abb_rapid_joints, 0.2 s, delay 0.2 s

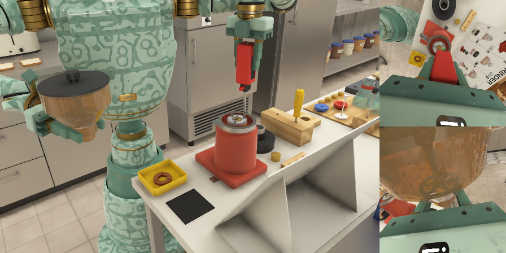R joints 88 56 -111 120 132 28 112, 517 -104 1080, 69 70 -18, 71 -70 0, 52. L joints 93 69 -73 122 143 -129 44, 381 314 1131, 2 0 -100, 82 57 1, 43. Torso joints 384. Base. Camera 1086 -38 1374, -85 22 -49, 27 96 -3
T_ROB_R: MoveAbsJ [88.1,55.8,-111.5,119.6,132.2,28.1,111.9], vmax, fine, tool0;
T_ROB_R: g_MoveTo 51.6;
T_ROB_L: MoveAbsJ [93.3,69.1,-73.0,121.9,143.4,-128.7,44.2], vmax, fine, tool0;
T_ROB_L: g_MoveTo 42.8;
Set_torso [384.1];
Set_base [0.0,0.0,0.0];

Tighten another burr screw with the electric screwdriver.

T_ROB_R: MoveAbsJ [88.0,55.8,-111.3,119.4,132.1,27.9,112.1], vmax, fine, tool0;
T_ROB_R: g_MoveTo 41.4;
T_ROB_L: MoveAbsJ [96.6,65.6,-74.0,120.2,147.2,-131.0,46.6], vmax, fine, tool0;
T_ROB_L: g_MoveTo 33.8;
